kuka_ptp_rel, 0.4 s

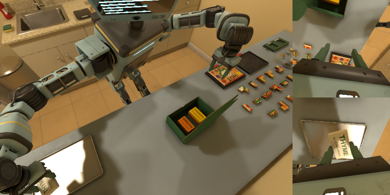R joints 108 95 -69 73 87 -101 -23, 337 -729 988, 0 -1 -100, 1 -100 1, 51. L joints 135 29 -89 82 104 -101 -47, 554 160 1072, -1 0 -100, -98 21 1, 70. Torso joints 394. Base. Camera 643 -470 1584, -41 40 -82, 72 69 -2

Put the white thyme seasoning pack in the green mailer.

R: PTP_REL {A1 -1.75, A2 -1.69, A3 1.48, A4 15.19, A5 3.15, A6 0.20, A7 19.68}
R: GRIP(48.1)
